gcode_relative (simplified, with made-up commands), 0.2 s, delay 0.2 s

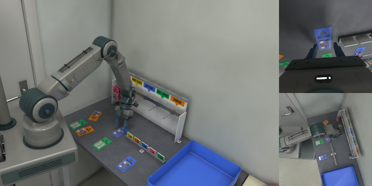R 495 122 34, -29 -23 -93, 29 -95 14, 54. Base. Camera -15 -847 906, 47 73 -50, 86 -50 8

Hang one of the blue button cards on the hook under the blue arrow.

G91 G1 X0.1 Y0.6 Z-3.3 A-0.2 B0.1 C0.0 S50.4
